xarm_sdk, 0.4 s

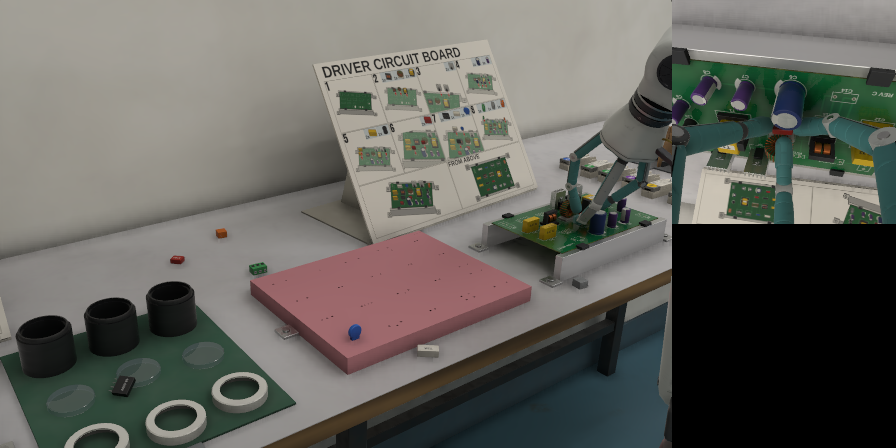R 222 -628 60, 38 -32 -87, 77 63 11, 12, tips 0 -16 199, 12 8 199, -6 4 197. Base. Camera 47 425 457, 46 -80 -38, -87 -50 0
arm.set_servo_cartesian([221.8, -627.7, 60.0, 173.0, 29.3, 125.8])
arm.set_gripper_position(60)
arm.move_thumb(0.0, -16.4, 199.4)
arm.move_index(11.8, 7.6, 199.4)
arm.move_middle(-6.3, 3.7, 197.5)
base.move(0.0, 0.0, 0.0)

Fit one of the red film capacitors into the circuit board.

arm.set_servo_cartesian([221.7, -627.8, 57.7, 173.8, 29.0, 126.6])
arm.set_gripper_position(0)
arm.move_thumb(0.0, -11.7, 198.2)
arm.move_index(7.6, 1.7, 197.4)
arm.move_middle(-6.5, 3.7, 197.5)
base.move(-0.1, 0.1, 0.0)
